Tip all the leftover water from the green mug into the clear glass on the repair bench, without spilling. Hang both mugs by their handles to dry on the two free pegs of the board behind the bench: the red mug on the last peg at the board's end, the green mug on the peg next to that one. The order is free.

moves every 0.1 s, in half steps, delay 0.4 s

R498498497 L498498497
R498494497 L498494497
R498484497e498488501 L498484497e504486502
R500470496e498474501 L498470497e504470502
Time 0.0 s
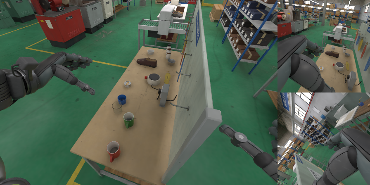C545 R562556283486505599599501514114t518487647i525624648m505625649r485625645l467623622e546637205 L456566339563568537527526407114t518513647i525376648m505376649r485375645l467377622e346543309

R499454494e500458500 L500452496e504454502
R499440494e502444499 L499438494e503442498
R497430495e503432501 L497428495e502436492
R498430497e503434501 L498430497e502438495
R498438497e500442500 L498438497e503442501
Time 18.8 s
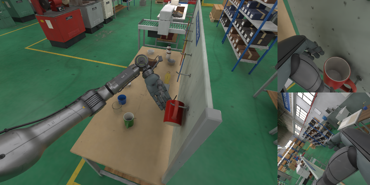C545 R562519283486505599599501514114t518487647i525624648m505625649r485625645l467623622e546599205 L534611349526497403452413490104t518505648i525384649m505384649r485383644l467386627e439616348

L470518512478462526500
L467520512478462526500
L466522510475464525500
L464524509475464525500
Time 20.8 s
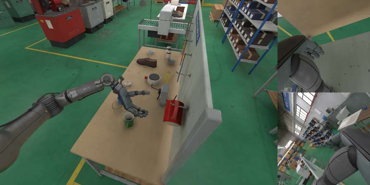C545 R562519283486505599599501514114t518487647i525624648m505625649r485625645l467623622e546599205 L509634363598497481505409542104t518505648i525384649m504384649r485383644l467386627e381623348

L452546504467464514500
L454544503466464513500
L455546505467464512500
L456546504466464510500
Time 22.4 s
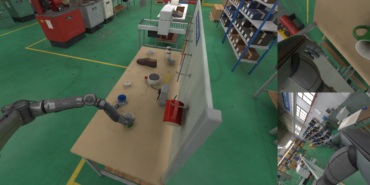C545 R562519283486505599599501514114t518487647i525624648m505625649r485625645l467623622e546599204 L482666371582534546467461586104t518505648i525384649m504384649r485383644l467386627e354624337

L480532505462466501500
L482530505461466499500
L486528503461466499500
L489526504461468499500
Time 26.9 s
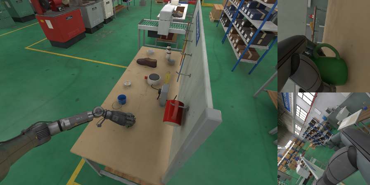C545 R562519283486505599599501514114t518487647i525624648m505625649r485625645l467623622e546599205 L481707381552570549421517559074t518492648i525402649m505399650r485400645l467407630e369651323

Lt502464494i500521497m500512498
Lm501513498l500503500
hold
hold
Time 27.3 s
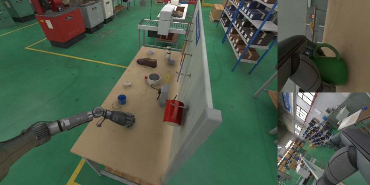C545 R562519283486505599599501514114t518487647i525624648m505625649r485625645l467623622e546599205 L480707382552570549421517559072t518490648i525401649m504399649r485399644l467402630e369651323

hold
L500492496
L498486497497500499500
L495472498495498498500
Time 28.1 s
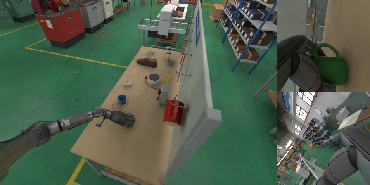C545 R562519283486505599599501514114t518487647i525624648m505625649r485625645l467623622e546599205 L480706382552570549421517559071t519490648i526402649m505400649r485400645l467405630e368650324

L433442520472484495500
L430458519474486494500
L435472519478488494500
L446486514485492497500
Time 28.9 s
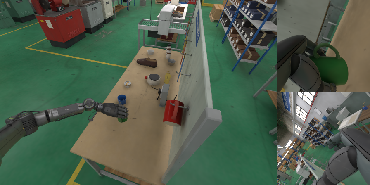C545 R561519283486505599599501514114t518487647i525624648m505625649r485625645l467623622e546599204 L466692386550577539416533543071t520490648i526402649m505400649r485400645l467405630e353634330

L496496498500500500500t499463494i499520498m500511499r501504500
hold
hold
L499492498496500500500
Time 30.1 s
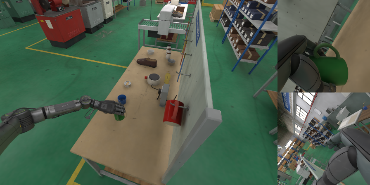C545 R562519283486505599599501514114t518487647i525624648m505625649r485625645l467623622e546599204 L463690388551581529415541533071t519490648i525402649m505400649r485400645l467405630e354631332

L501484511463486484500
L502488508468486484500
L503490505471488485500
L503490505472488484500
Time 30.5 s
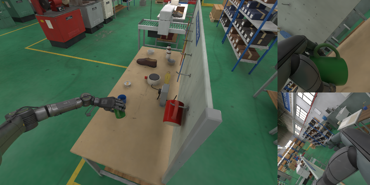C545 R562519283486505599599501514114t518487647i525624648m505625649r485625645l467623622e546599204 L464688391557581514418555515071t519490648i525402649m505400649r485400645l467405630e357632333

L503492505472488484500
L500492504472488484500
L500492504473488485500
L500492504475490484500
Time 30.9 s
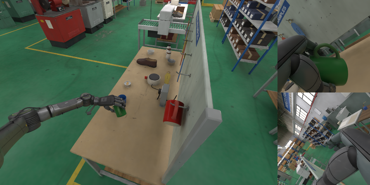C545 R562519283486505599599501514114t518487647i525624648m505625649r485625645l467623622e546599204 L465686393563578504422563498071t518490648i525402649m505400649r485400645l467405630e359634333

L501492506475490484500
L501492506477490483500
L499492507477488483500
L498492505477488483500
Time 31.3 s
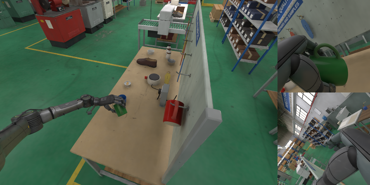C545 R562519283486505599599501514114t518487647i525624648m505625649r485625645l467623622e546599204 L465686394569572497429568484071t518490648i525402649m505400649r485400645l467405630e361637332

L497492506477490483500
L497492506477490483500
L498492508478490482500t502463494i499520497
L496492509478490482500
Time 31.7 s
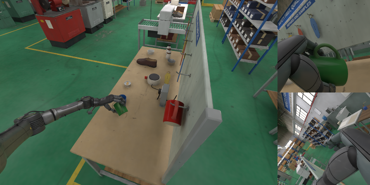C545 R562519283486505599599501514114t518487647i525624648m505625649r485625645l467623622e546599204 L466685395576565492436571471071t518490648i525402649m505400649r485400645l467405630e363640331

L495490507478490482500
L495492507478490482500
L495490507477490481500
L494490510477488479500
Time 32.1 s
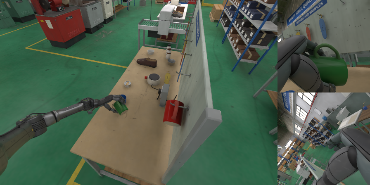C545 R562519283486505599599501514114t518487647i525624648m505625649r485625645l467623622e546599204 L466684396582556489445572458071t518490648i525402649m505400649r485400645l467405630e365642330

L493488511476488477500
L491488512475486475500
L489490513474486474500
L487488514472486470500
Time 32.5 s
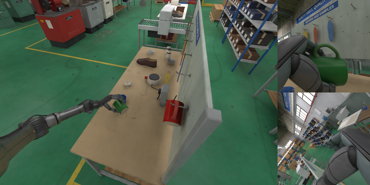C545 R562519283486505599599501514114t518487647i525624648m505625649r485625645l467623622e546599204 L466683398588546487455572447071t518490648i525402649m505400649r485400645l467405630e367644329

L486488515472484470500
L486488512473484469500
L486490512474486471500
L489492509479488475500
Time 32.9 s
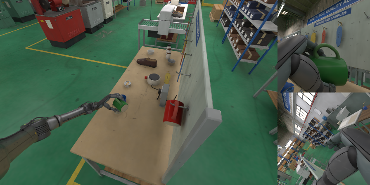C545 R562519283486505599599501514114t518487647i525624648m505625649r485625645l467623622e546599204 L465681401594532488469568434071t518490648i525402649m505400649r485400645l467405630e369648327

L491494505485492481500t503463494
hold
hold
L498494497
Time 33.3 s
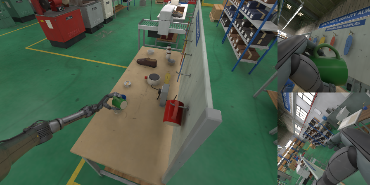C545 R562519283486505599599501514114t518487647i525624648m505625649r485625645l467623622e546599204 L463679404599514493485561422071t518490648i525402649m505400649r485400645l467405630e371651324

L498494497
hold
hold
hold
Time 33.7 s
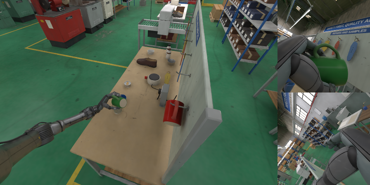C545 R562519283486505599599501514114t518487647i525624648m505625649r485625645l467623622e546599204 L462679404600508495491558419071t518490648i525402649m505400649r485400645l467405630e372652324

hold
L500494496
hold
hold
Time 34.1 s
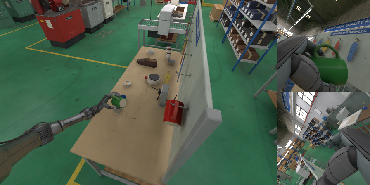C545 R562519283486505599599501514114t518487647i525624648m505625649r485625645l467623622e546599204 L462678404600508495491558419071t518490648i525402649m505400649r485400645l467405630e372652324

L501494493502502503500
L502496492506502506500
L506496487510506513500
L509496483516508521500
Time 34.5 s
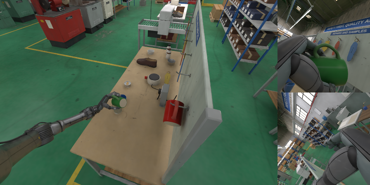C545 R562519283486505599599501514114t518487647i525624648m505625649r485625645l467623622e546599204 L462678404600508495491558419071t518490648i525402649m505400649r485400645l467405630e372652324

L514494480522512527500
L515490478526514529500
L519472477525514527500
L524450482522514527500
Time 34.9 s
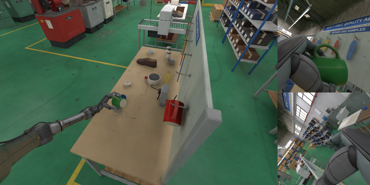C545 R562519283486505599599501514114t518487647i525624648m505625649r485625645l467623622e546599204 L463679403599514493486561422071t518490648i525402649m505400649r485400645l467405630e370651324

L533420486517518525500
L544394489512520525500
L559378490509524527500
L568370489507526528500
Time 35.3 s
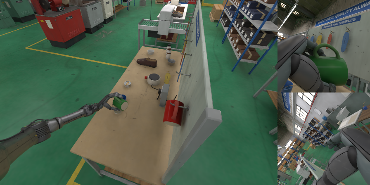C545 R562519283486505599599501514114t518487647i525624648m505625649r485625645l467623622e546599204 L466678400595528489472566431071t518490648i525402649m505400649r485400645l467405630e366646327

L576368489507526528500
L581368489507526528500
L587370487509524527500
L590372488509524527500
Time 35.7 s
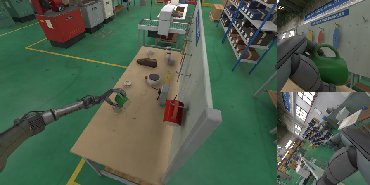C545 R562519283486505599599501514114t518487647i525624648m505625649r485625645l467623622e546599204 L473663399588543480455565439071t518490648i525402649m505400649r485401645l467405630e362633335

L593376486506524527500
L595380485506522527500
L597384484506522527500
L599390483506522527500
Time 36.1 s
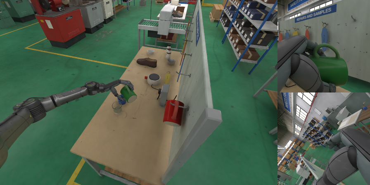C545 R562519283486505599599501514114t518487647i525624648m505625649r485625645l467623622e546599204 L486644397577557470437559449071t519490648i525402649m505400649r485401645l467405630e369620345

L598396482506522527500
L597404480506522527500
L597412480508522526500
L596420478508522526500
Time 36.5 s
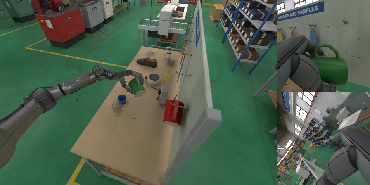C545 R562519283486505599599501514114t518487647i525624648m505625649r485625645l467623622e546599204 L501627395563568462423550461071t519490648i525402649m505400649r485401645l467405630e385613353

L596428475507522524500
L597436473507520524500
L592446471506520522500
L577458473505516518500
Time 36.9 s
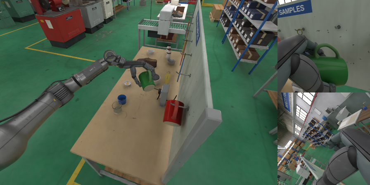C545 R562519283486505599599501514114t518487647i525624648m505625649r485625645l467623622e546599205 L516614392547577457412539472071t519490648i525402649m505400649r485401645l467405630e410607357

L556470477504510511500
L530482483
hold
hold
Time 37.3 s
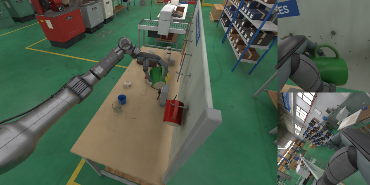C545 R562519283486505599599501514114t518487647i525624648m505625649r485625645l467623622e546599205 L531605389532583454405527484071t519490648i525402649m505400649r485401645l467405630e436597355

L500494496
hold
hold
L505496493
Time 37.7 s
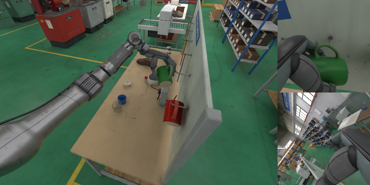C545 R562519283486505599599501514114t518487647i525624648m505625649r485625645l467623622e546599205 L536603387527585455404524487071t519490648i525402649m505400649r485401645l467405630e442595354

L508496491500502500500
L520498486
L530498483
L538500481
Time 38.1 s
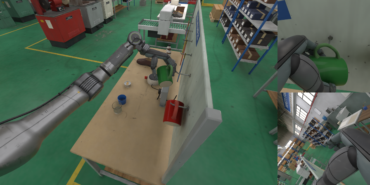C545 R562519283486505599599501514114t518487647i525624648m505625649r485625645l467623622e546599205 L537603387527585455404524487071t519490648i525402649m505400649r485401645l467405630e442594354

L539502480501502502500
L535502480
L530502483
L523506484
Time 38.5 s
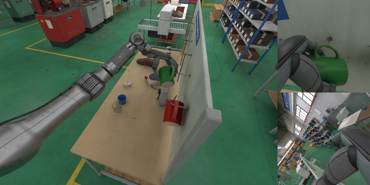C545 R562519283486505599599501514114t518487647i525624648m505625649r485625645l467623622e546599205 L541604386527585454404524488071t519490648i525402649m505400649r485401645l467405630e446594352

L520506486
L514508485
L510508485
L506508487
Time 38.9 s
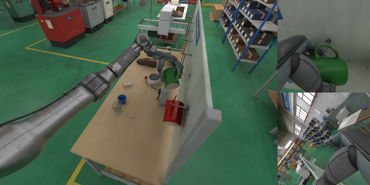C545 R562519283486505599599501514114t518487647i525624648m505625649r485625645l467623622e546599205 L546605384525585454403523489071t519490648i525402649m505400649r485401645l467405630e452592350

L501508490
L498506492
L495502491
L496500493
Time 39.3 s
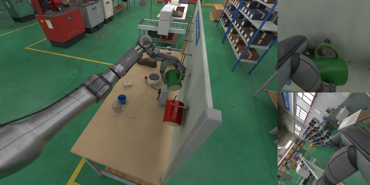C545 R562519283486505599599501514114t518487647i525624648m505625649r485625645l467623622e546599205 L549607383526585454403523489071t519490648i525402649m505400649r485401645l467405630e453593349

hold
hold
L497500495t500481498i499510499m500505499r500502500
Lt499500500i500500501m500501500r500500501
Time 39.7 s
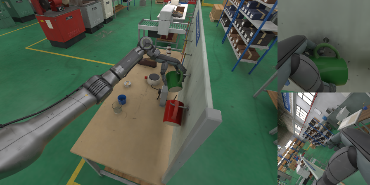C545 R562519283486505599599501514114t518487647i525624648m505625649r485625645l467623622e546599205 L549608382526585454403523489071t519490648i525402649m505400649r485401645l467405630e453595349

Lt500501500i500499500m500499500r500499500l500499500
hold
Lt500500501i500500499m500499500r500499499l500498500
Lt500501500i500499500m500499500r500498500l500498500
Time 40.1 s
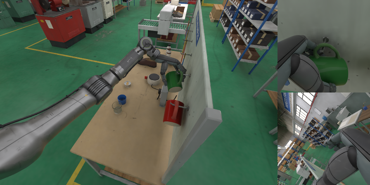C545 R562519283486505599599501514114t518487647i525624648m505625649r485625645l467623622e546599205 L549608382526585454403524489072t519491648i525402649m505400649r485400645l467405630e453595349

Lt500504500i500495500m500495500r500495500l500494500
L497496495t499506499i500490500m500491500r500492500l500489499
Lt499508500i500487500m500488500r500490500l500485497
Lt499507500i500489500m500488499r500491500l500488497
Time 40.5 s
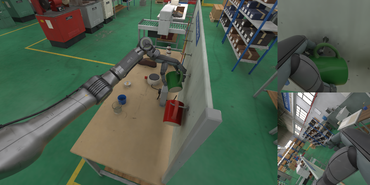C545 R562519283486505599599501514114t518487647i525624648m505625649r485625645l467623622e546599205 L549608382526585454403523489076t519493649i525399649m505398649r485399645l467403630e453595349

Li500496500m500492499
Li500501500m500499500
L498492497m500504500
L496486500
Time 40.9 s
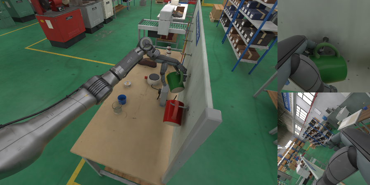C545 R562519283486505599599501514114t518487647i525624648m505625649r485625645l467623622e546599205 L549609382526585454403523489095t518500648i525387649m505386649r485389645l467389628e453595349

L489470509m500503500
L481450520
L474432531503500498500t500504500i500496500m500496500r500495500l500494497
L465422536511500496500t500508499i500494500m500492500r500492500l500492496
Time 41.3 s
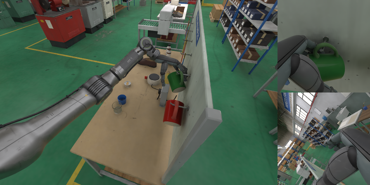C545 R562519283486505599599501514114t518487647i525624648m505625649r485625645l467623622e546599205 L549608382526585454403523489100t518503648i525386649m505384649r485385645l467387627e453594349

L454418540522498494500t500509498i500491499m500490500r500491500l500492496
L442420544532496491500t500506499r500494500l499493496
L435424548538494490500
L428426552538492490500
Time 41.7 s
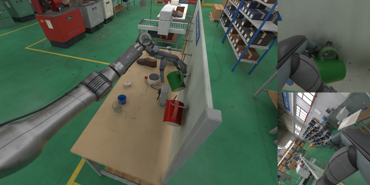C545 R562519283486505599599501514114t518487647i525624648m505625649r485625645l467623622e546599205 L546600387526586456404524490107t518507648i525382649m505382649r485381645l468384626e453586351

L433432547534492490500
L446444538526492492500
L464462522516494496500l499496498
L481478511
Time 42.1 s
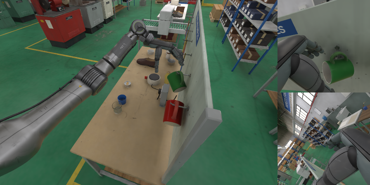C545 R562519283486505599599501514114t518487647i525624648m505625649r485625645l467623622e546599205 L538589395531590470405529492114t518513647i525376648m505375649r485375645l467380624e444583355

hold
L496494498502500499500
hold
hold
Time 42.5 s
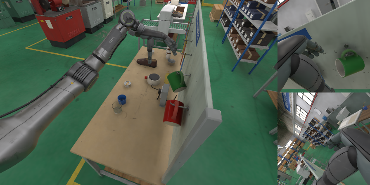C545 R561519283486505599599501514114t518487647i525624648m505625649r485625645l467623622e546599205 L530581402535592484406534492114t518513647i525376648m505375649r485375645l467379624e438582357

hold
hold
hold
L499500494
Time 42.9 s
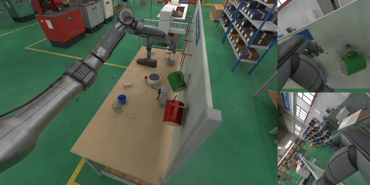C545 R562519283486505599599501514114t518487647i525624648m505625649r485625645l467623622e546599205 L530581402535592485406534492114t518513647i525376648m505375649r485375645l467377622e437582357

hold
hold
hold
L497496495
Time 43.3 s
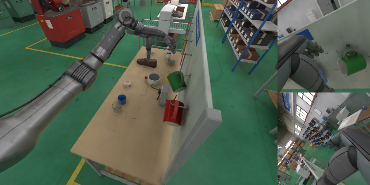C545 R562519283486505599599501514114t518487647i525624648m505625649r485625645l467623622e546599205 L530581402535592485406534492114t518513647i525376648m505375649r485375645l467377622e437582357

hold
hold
hold
hold
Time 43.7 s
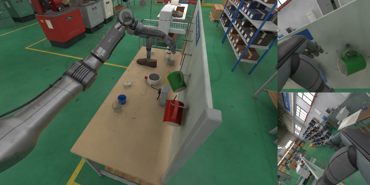C545 R562519283486505599599501514114t518487647i525624648m505625649r485625645l467623622e546599205 L530581402535592485406534492114t518513647i525376648m505375649r485375645l467377622e437582357

hold
hold
hold
hold
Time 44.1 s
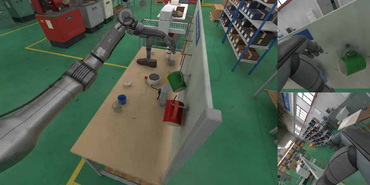C545 R562519283486505599599501514114t518487647i525624648m505625649r485625645l467623622e546599205 L530581402535592485406534492114t518513647i525376648m505375649r485375645l467377622e437582357

hold
hold
hold
hold
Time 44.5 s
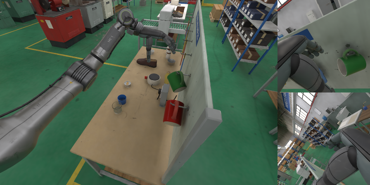C545 R562519283486505599599501514114t518487647i525624648m505625649r485625645l467623622e546599205 L530581402535592485406534492114t518513647i525376648m505375649r485375645l467377622e437582357

hold
hold
hold
hold
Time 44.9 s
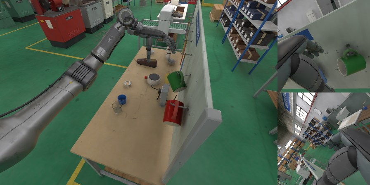C545 R562519283486505599599501514114t518487647i525624648m505625649r485625645l467623622e546599205 L530581402535592485406534492114t518513647i525376648m505375649r485375645l467377622e437582357

hold
hold
hold
hold
